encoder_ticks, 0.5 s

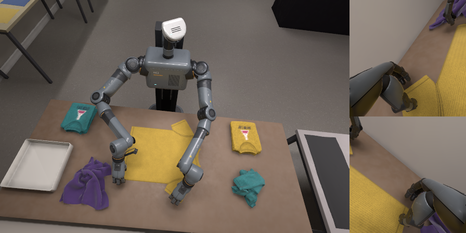R joints 50 51 -52 91 42 -65 52, 703 -211 48, 0 0 -100, 100 -3 0, 45, tips 17 18 124, 26 78 125, 6 81 124, -15 79 121. L joints 68 24 -45 46 65 -57 -8, 784 105 46, -1 -2 -100, -83 55 0, 48, tips 17 -15 124, 26 -79 124, 6 -80 124, -15 -79 121. Torso joints 570. Base. Camera 872 22 1085, -49 5 -87, -4 100 7
2623,2628,1460,3079,2521,1309,2640,45,17,18,124,26,78,125,6,81,124,-15,79,121,2818,2321,1541,2571,2791,1404,1962,48,17,-15,124,26,-79,124,6,-80,124,-15,-79,121,570,0,0,2048

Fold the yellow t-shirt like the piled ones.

2614,2621,1455,3067,2510,1324,2641,45,17,16,124,27,77,125,6,78,124,-16,79,121,2832,2287,1538,2503,2803,1433,1924,46,17,-15,124,26,-78,124,6,-78,125,-16,-78,121,570,0,0,2048
